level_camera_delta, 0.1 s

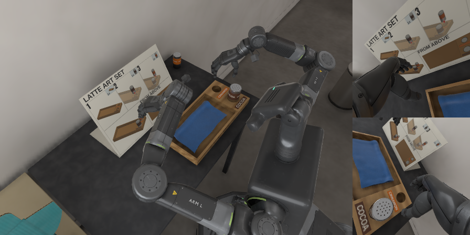R 234 818 886, 0 100 -1, -100 0 3, 71, tips 15 4 124, 21 90 126, 4 90 125, -13 91 121, -27 91 109. L -72 808 635, 0 100 0, 90 0 -44, 80, tips 15 1 124, 21 -94 126, 4 -94 125, -13 -95 122, -28 -96 107. Base. Camera 959, 1 79 61, 100 -1 0

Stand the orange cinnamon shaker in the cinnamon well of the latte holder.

R463503538501509500498t500501500i500500500m500499500r500499500l500501500 L500500500t500500500i500500500m500500500r500500500l500501500 B500500500
